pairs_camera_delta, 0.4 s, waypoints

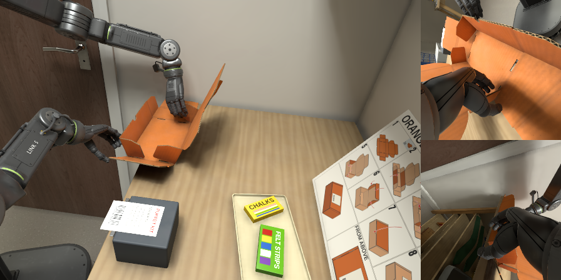R -291 34 869, 54 70 46, 16 -63 76, 49, tips 13 8 105, 18 70 105, 3 70 105, -11 71 102, -23 73 92. L -102 -102 1037, 37 65 67, 23 -76 61, 34, tips 13 -16 104, 17 -62 106, 3 -62 105, -10 -63 102, -23 -64 92. Base. Camera 1442, 7 -79 -60

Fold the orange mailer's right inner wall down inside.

R: position x=+0 y=+0 z=+0 grip=+1 thumb thumb_x=+0 thumb_y=+0 thumb_z=+0 index index_x=+0 index_y=+0 index_z=+0 middle middle_x=+0 middle_y=+0 middle_z=+0 ring ring_x=+0 ring_y=+0 ring_z=+0 little little_x=+0 little_y=+0 little_z=+0 | L: position x=-1 y=+3 z=+2 rotation rx=+0.1 ry=+0.0 rz=-0.1 grip=+1 thumb thumb_x=+0 thumb_y=+1 thumb_z=+0 middle middle_x=+0 middle_y=+0 middle_z=+0 ring ring_x=+0 ring_y=+0 ring_z=+0 little little_x=+0 little_y=+0 little_z=-1 | base forward=+0 left=+0 turn_left=+0.0
